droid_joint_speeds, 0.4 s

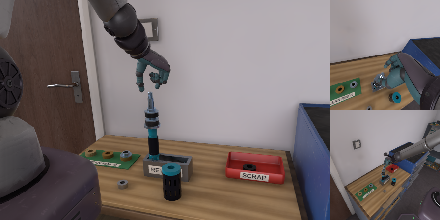R joints -15 25 -16 112 126 -5 -77, 596 9 304, 24 29 -93, 77 -64 0, 22, tips 15 21 124, 15 72 125, 7 43 74, -10 40 66, -22 40 60. Torso joints 787. Base. Camera -117 -279 466, 90 31 -30, 31 -95 -5

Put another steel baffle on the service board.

[-0.54, 0.45, -0.68, 0.03, 0.33, 0.47, 0.03, 0.77, 0.000, 0.000, 0.000, 0.000, 0.000, 0.000, 0.000, 0.000, 0.000, 0.000, 0.000, 0.000, 0.000, 0.000, 0.000, 0.000, 0.000, 0.000, 0.000]
